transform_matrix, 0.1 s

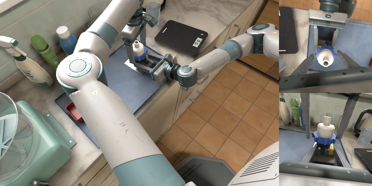R 707 -30 974, 92 23 -31, 24 -97 0, 66. L 710 -19 1033, 0 0 -100, -49 87 0, 104. Base. Camera 217 255 1650, 44 -22 -87, -57 -82 -8
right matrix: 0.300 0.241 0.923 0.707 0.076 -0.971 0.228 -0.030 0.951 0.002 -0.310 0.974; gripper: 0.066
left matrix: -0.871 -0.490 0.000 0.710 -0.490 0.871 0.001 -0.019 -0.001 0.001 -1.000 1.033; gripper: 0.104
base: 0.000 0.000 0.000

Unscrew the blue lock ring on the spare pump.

right matrix: 0.297 0.241 0.924 0.707 0.074 -0.971 0.229 -0.030 0.952 0.000 -0.306 0.974; gripper: 0.056
left matrix: -0.993 0.115 0.000 0.710 0.115 0.993 0.001 -0.020 0.000 0.001 -1.000 1.033
